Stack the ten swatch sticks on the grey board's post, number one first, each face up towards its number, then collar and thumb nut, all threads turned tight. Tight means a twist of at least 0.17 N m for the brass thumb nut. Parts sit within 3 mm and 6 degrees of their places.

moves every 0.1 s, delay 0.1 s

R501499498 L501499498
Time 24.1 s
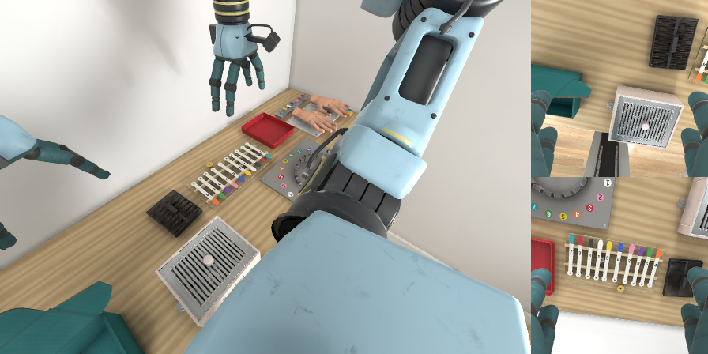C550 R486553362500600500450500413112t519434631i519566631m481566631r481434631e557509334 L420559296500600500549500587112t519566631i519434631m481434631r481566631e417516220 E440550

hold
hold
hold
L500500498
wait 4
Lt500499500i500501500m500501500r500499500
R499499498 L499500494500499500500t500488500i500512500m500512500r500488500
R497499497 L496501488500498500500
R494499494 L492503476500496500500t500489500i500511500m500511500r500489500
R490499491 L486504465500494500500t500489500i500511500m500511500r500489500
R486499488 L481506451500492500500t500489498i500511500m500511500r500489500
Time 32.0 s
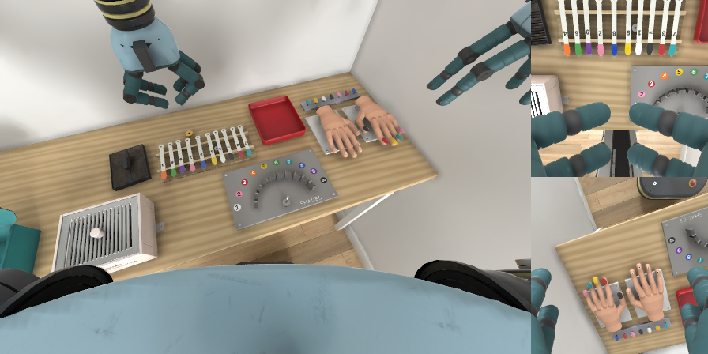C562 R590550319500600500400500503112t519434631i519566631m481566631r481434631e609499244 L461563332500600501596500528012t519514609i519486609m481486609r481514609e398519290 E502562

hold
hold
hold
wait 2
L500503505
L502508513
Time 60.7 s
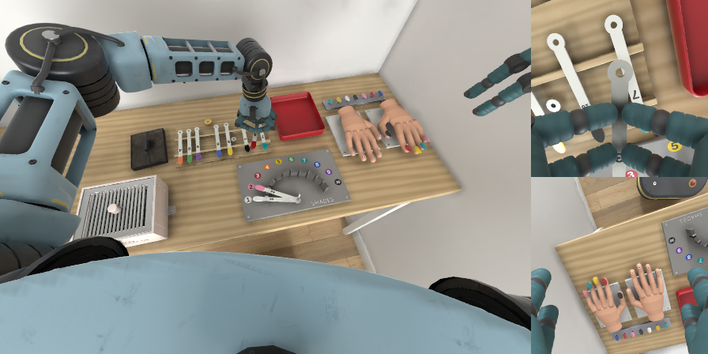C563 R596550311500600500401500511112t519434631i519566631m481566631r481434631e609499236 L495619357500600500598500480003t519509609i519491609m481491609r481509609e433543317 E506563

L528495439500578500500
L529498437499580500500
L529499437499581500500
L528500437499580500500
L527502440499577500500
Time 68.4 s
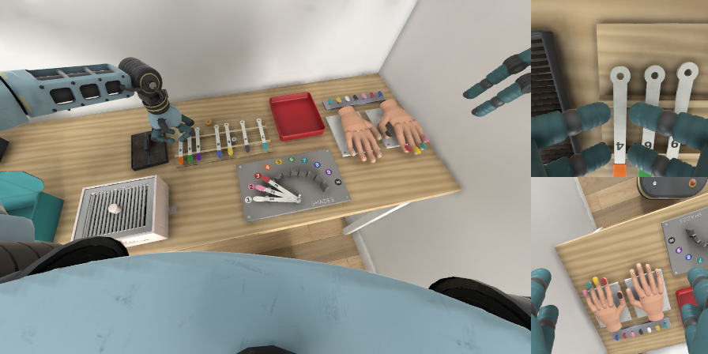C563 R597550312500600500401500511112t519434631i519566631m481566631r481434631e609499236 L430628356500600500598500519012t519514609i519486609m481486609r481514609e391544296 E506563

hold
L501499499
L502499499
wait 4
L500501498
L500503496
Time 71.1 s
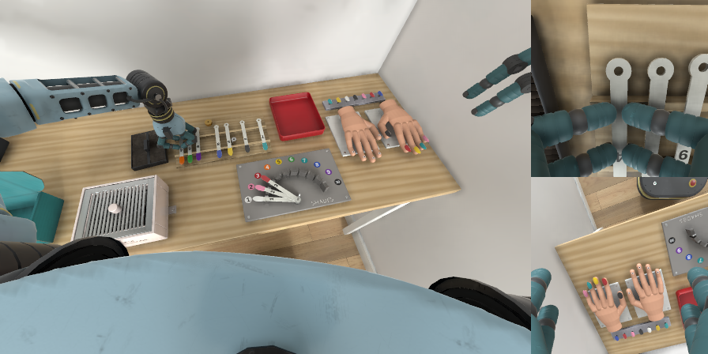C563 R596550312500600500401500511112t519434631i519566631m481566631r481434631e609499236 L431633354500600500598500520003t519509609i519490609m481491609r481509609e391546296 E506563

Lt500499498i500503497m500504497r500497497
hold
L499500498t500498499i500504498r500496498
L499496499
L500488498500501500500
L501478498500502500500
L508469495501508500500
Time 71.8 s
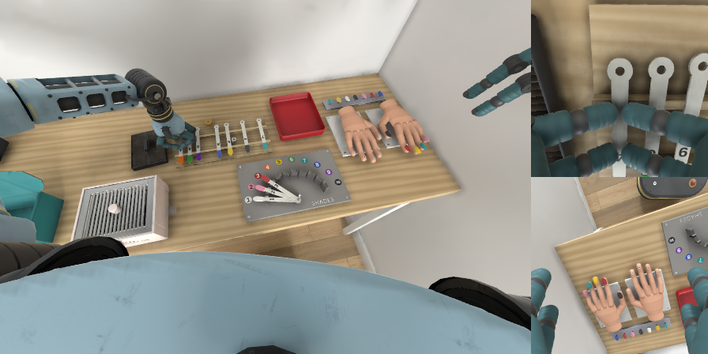C563 R597550312500600500401500511112t519434631i519566631m481566631r481434631e609499236 L431632354500600500598500520003t519509609i519491609m481491609r481509609e391546296 E506563

L519464491500516500500
L534465485500529500500
L550471478500543500500e510487510
L564480471500556500500e517488517
L575488467500565500500e527488525
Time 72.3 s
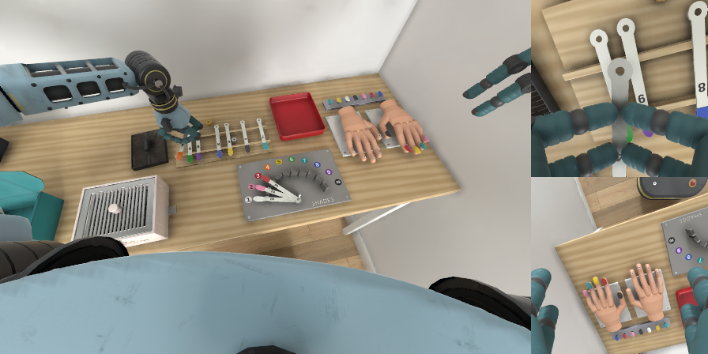C563 R597550312500600500401500511112t519434631i519566631m481566631r481434631e609499236 L444619348500600500598500479003t519509609i519491609m481491609r481509609e392541296 E506563

L580494464499570500500
L583498463499573500500
L584499462499574499500
L585500461499574499500
L585500461499574499500
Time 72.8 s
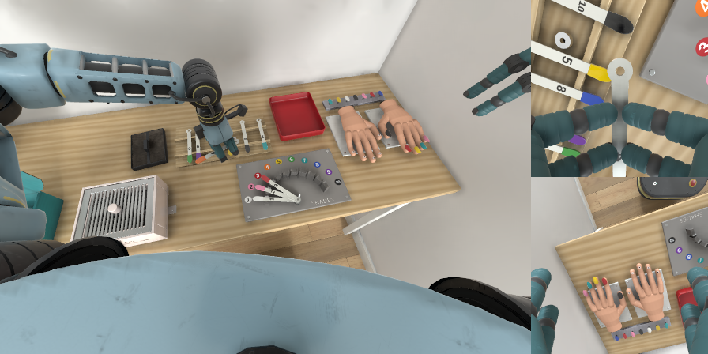C563 R596550312500600500401500511112t519434631i519566631m481566631r481434631e609499236 L473617336499600500547501412003t519509609i519491609m481491609r481509609e404538306 E506563

L585500461499574499500e568501528
L583500462499573498500
L580502463499570498500
L571505467499562498500
L559509472500551498500
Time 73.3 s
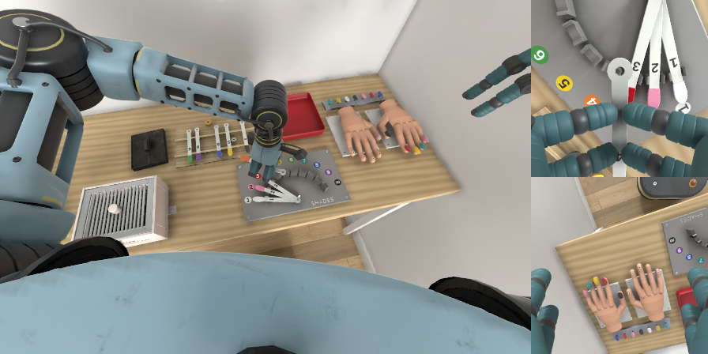C563 R596551312500600500401500511112t519434631i519566631m481566631r481434631e609499236 L504618321499600500453499412002t519509609i519491609m481491609r481509609e429539317 E506563

L542511480500537499500
L526511487500523499500
L513508493500512499500
hold
L501501498500502499500
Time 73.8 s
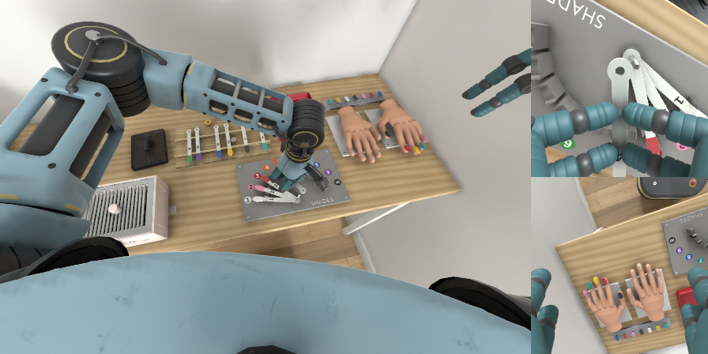C563 R596551312500600500401500511112t519434631i519566631m481566631r481434631e609499236 L518622315499600500421499439002t519509609i519491609m481491609r481509609e445543318 E506563

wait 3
L499500499
hold
L498500499
L498500499
hold
hold
L497500498
L496500497
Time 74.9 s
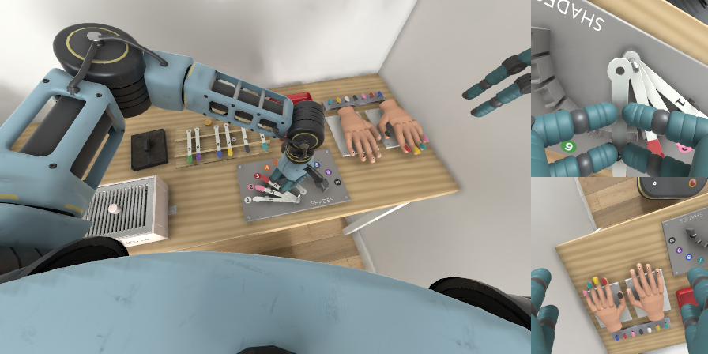C563 R596551312500600500401500511112t519434631i519566631m481566631r481434631e609499236 L518622315500600500420500439002t519509609i519491609m481491609r481509609e446544318 E506563

L494500496
L493500495
L493500495
L494501496
L496502498
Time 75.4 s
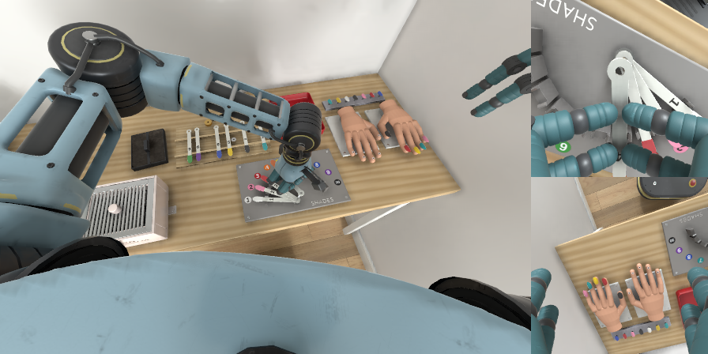C563 R596551312500600500401500511112t519434631i519566631m481566631r481434631e609499236 L516622313500600500420500439002t519509609i519491609m481491609r481509609e444543318 E506563

L498503499
L499504499
L499505499
L499507499
L499509499
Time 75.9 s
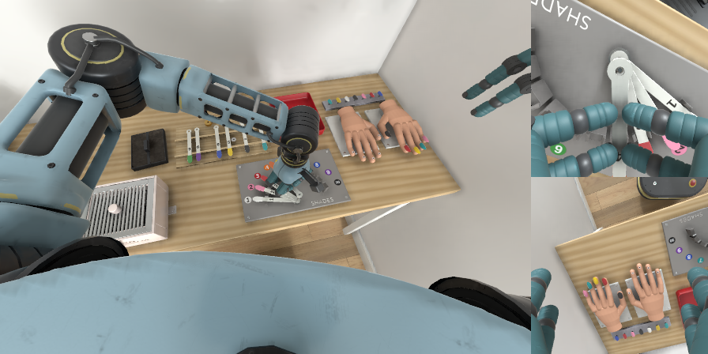C563 R596551312500600500401500511112t519434631i519566631m481566631r481434631e609499236 L516624313500600500420500439002t519509609i519491609m481491609r481509609e444544318 E506563

L499513499t500497498i500503499r500496497
L499516499
L499517499
L499516499
L499513499
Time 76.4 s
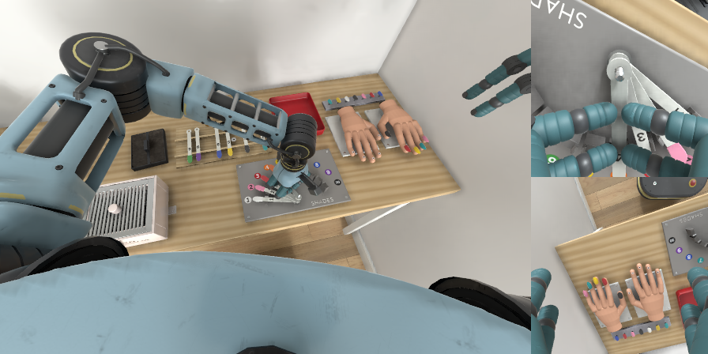C563 R596551312500600500401500511112t519434631i519566631m481566631r481434631e609499236 L516629313500600500420500439002t519509609i519490609m481491609r481509609e445547318 E506563

L499509499
Li500503497m500505496
L499502499
hold
hold
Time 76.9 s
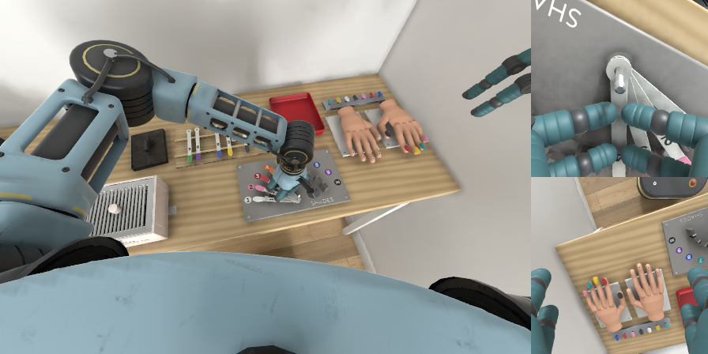C563 R596551312500600500401500511112t519434631i519566631m481566631r481434631e609499236 L516632313500600500420500439002t519509609i519490609m481491609r481509608e445549318 E506563

Lt500499499i500502499m500503498r500498499
Lt500499500i500500501m500500501r500499500
Lt500502500i500498500m500498500r500502500
Lt500505500i500495500m500495500r500505500
hold
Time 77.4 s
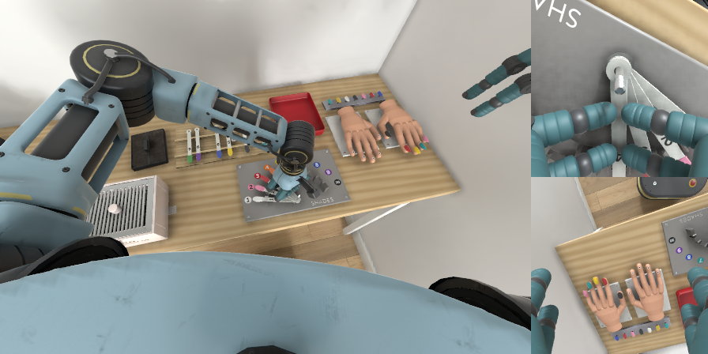C563 R596551312500600500401500511112t519434631i519566631m481566631r481434631e609499236 L516632313500600500420500439003t519509609i519490610m481490609r481509609e445549318 E506563

hold
hold
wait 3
L499498499
L499496499
L499490499
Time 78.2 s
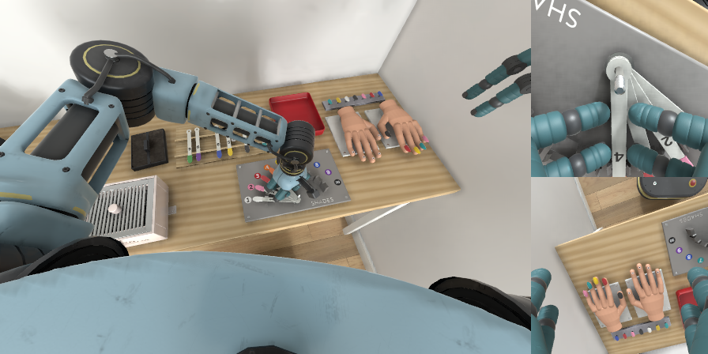C563 R596551312500600500401500511112t519434631i519566631m481566631r481434631e609499236 L516633313500600500420500439012t519514609i519485609m481486609r481514609e445549318 E506563

L499482500
L497474502500497500500
L494468505500492500500
L487468512500481500500
L479473520500468500500e478484499
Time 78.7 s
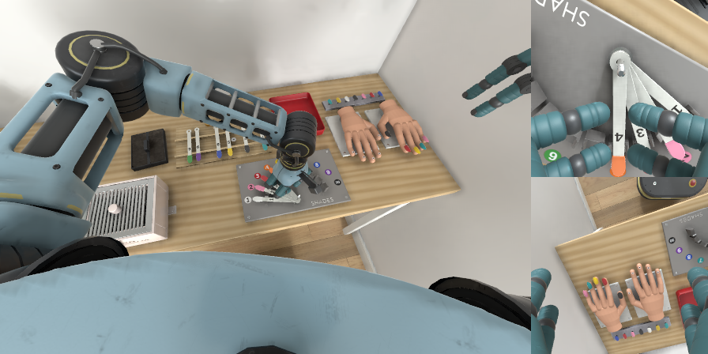C563 R596551312500600500401500511112t519434631i519566631m481566631r481434631e609499236 L515626314500600500422500437012t519514609i519485609m481486609r481514609e443545318 E506563

L470480530500453500500e470487498
L461489539500440500500e465490496
L454495546500429500500e462493494
L451498549500423501500
L449498551500421501500
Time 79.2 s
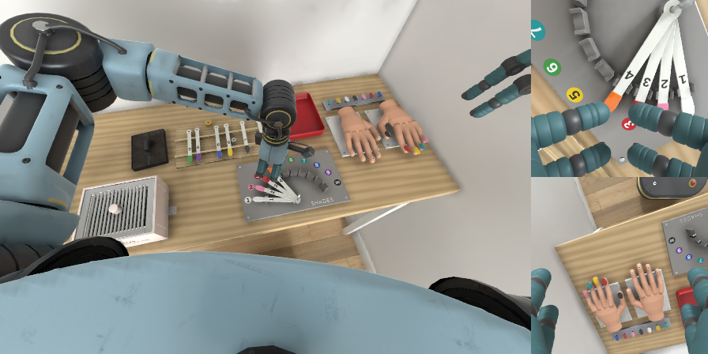C563 R596551312500600500401500511112t519434631i519566631m481566631r481434631e609499236 L504618326500600500474500404012t519514609i519485609m481486609r481514609e431540317 E506563

L449499551500420501500
L449500551501420501500
L449502551501419501500
L450506550501421501500
L452512547501425501500e490506497
